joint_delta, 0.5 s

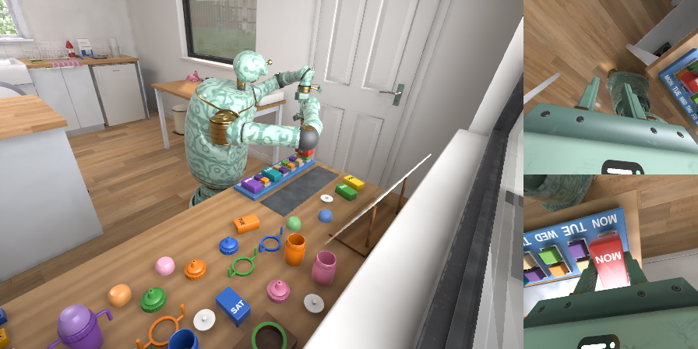R joints 106 8 -82 101 -131 120 86, 452 29 884, 0 0 -100, 58 82 0, 44. L joints 123 63 -82 124 158 -132 110, 429 273 982, 1 0 -100, -3 -100 0, 39. Torso joints 180. Base. Camera 369 -1135 1411, -9 85 -51, 99 13 4

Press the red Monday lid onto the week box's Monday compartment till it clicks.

R454499487504462483509490 L499500500500499500499500 B500500500
